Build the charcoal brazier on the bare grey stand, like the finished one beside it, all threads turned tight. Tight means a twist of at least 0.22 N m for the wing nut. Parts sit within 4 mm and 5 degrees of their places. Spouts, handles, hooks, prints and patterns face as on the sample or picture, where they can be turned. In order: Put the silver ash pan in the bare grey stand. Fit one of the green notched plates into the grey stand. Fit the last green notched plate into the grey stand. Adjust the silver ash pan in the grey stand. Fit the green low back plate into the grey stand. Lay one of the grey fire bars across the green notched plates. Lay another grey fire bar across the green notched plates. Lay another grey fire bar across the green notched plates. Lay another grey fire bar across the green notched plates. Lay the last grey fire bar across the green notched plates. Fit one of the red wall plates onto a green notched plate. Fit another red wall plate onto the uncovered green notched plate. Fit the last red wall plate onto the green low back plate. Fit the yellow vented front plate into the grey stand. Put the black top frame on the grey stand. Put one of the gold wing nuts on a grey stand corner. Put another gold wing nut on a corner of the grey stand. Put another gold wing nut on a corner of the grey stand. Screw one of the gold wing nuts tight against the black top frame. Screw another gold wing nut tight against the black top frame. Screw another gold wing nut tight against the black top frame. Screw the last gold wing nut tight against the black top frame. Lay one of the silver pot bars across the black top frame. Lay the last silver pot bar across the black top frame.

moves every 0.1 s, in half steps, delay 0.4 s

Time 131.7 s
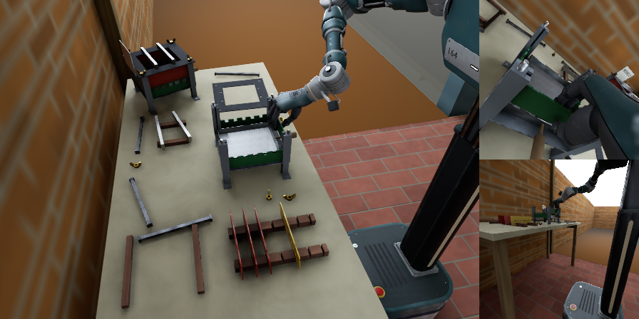C543 R525667461471595507405471493011t511535623i524561625m506562626r490542557l478541552e579600536

hold
Rr500500502l501500502
Rr500500502
Rr500500502
Rl500500501
R502488500500500498500r500499501
R502470500500498494500l500499501
R500456498499498490500
R502450498497500488500
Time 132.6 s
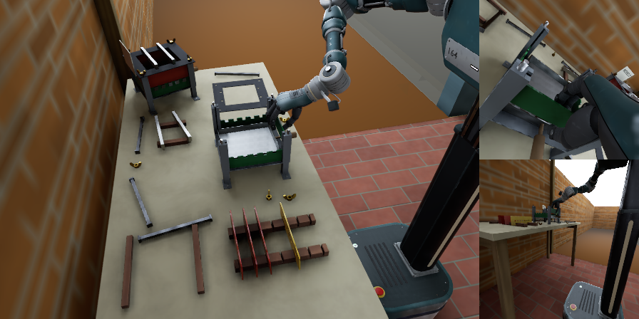C543 R525667461471595507405471493022t514529624i524565625m506566625r490541565l479540558e579600536

R490452497497498488500
R474458496497494486500
R448470492495490482500e484464497
R421488490496488480500
R403506486495488484500
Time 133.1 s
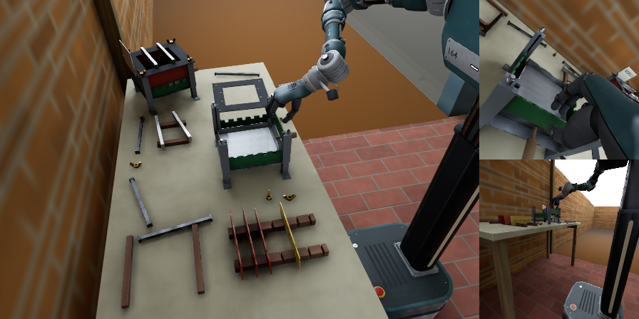C543 R525659461477597506403477493022t514529624i524565625m506566625r490540566l478539560e580596538

R403522484497490490500
R407534484498494494500
R413544485
R417552487e460520447
R419556487500500502500
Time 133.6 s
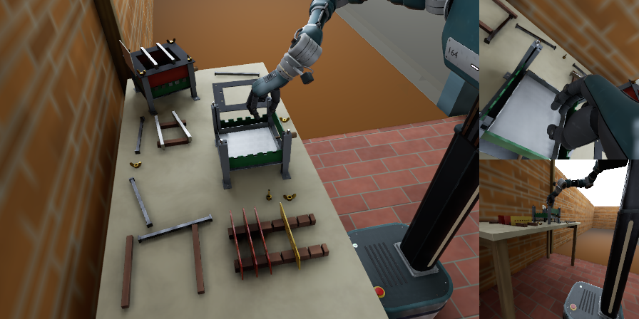C543 R509654459493600501401493485022t514529624i524565625m506566625r490540566l478539560e574590535

R433556489
R456556492
R478550496
R494540498
R502528498
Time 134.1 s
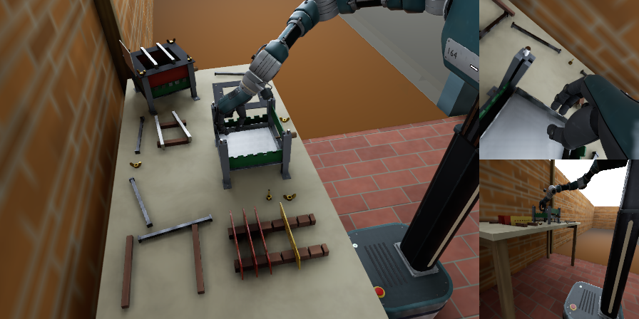C543 R484666456496600500402496482022t514529624i524565625m506566625r490540566l478539560e563594521

hold
R504502498
hold
hold
R510498503
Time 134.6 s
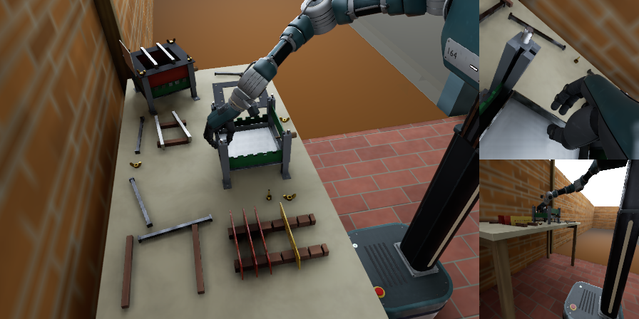C543 R477678455496600500402496482022t514529624i524565625m506566625r490540566l478539560e560601513

R514498505
R516498505
R512498503
R510498501
R510498499
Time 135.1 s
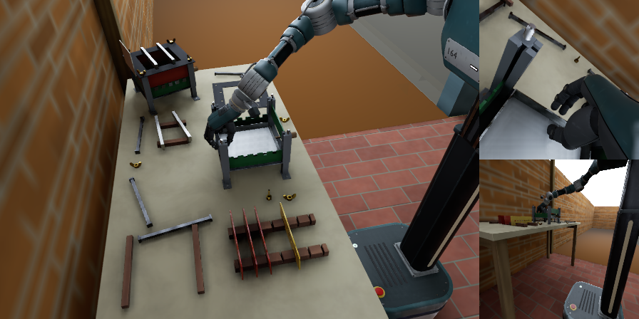C543 R478678455495600500402495482022t514529624i524565625m506566625r490540566l478539560e561601514

hold
hold
hold
R500494498
R498486498
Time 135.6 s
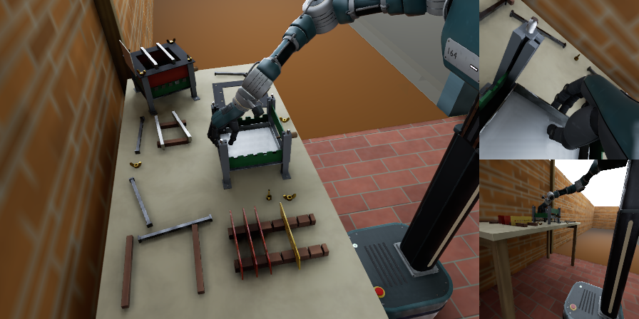C543 R480678456495600500402495482022t514529624i524566625m506566625r490540566l478539560e562601516

R502466498e496478506
R514448501
R546442506
R578442508
R591442511
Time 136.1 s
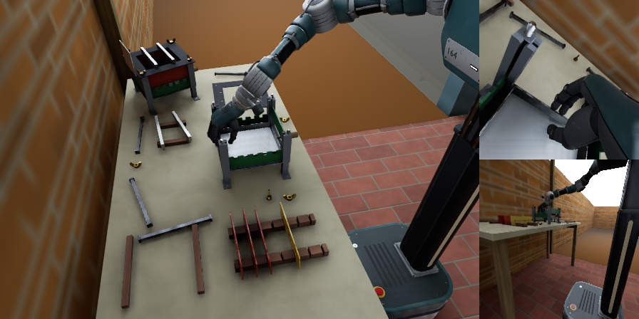C543 R480676456495600500402496482022t514529624i524565625m506566625r490540566l478539560e562600516

R595446512
R594452510e542472552
R592460509
R587472511
R581486511
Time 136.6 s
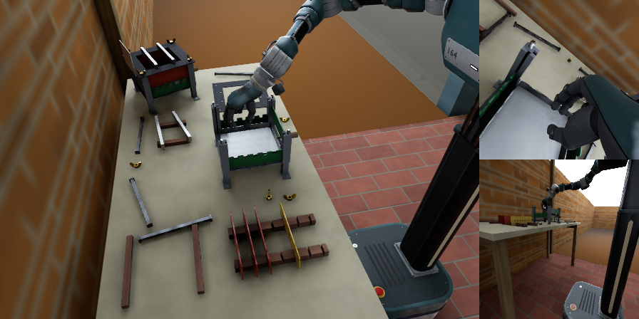C543 R496661458495600500402495482022t514529624i524565625m506566625r490540566l478539560e568593528

R567496509
R552500506
R530502502
hold
hold
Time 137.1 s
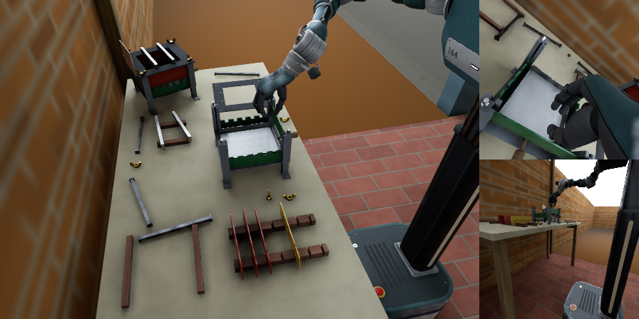C543 R519653462495600500402495482022t514529624i524565625m506566625r490540566l478539560e579588539

hold
R502506498t501503500i500498500m500498500
R500516498t501504500i500496500m500495500
R500526498498500498500i500496500
R502530498t500505498m500498499
